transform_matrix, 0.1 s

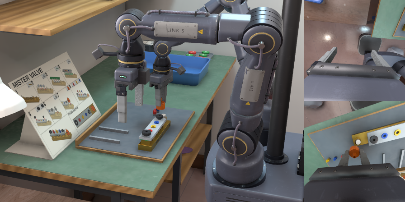R 435 -268 912, 0 -1 -100, 17 98 0, 33. L 327 361 1135, 0 0 -100, 0 -100 0, 110. Base. Camera -96 1501 1630, 29 -89 -36, -95 -31 2
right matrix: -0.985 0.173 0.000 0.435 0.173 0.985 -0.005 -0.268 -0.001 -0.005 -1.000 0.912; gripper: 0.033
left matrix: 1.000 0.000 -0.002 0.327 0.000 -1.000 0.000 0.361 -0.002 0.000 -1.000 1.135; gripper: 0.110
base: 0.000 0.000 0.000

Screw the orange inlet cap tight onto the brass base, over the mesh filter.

right matrix: -0.998 -0.061 -0.003 0.423 -0.061 0.998 -0.002 -0.255 0.003 -0.001 -1.000 0.909; gripper: 0.028
left matrix: 1.000 0.000 -0.001 0.327 0.000 -1.000 0.000 0.361 -0.001 0.000 -1.000 1.135
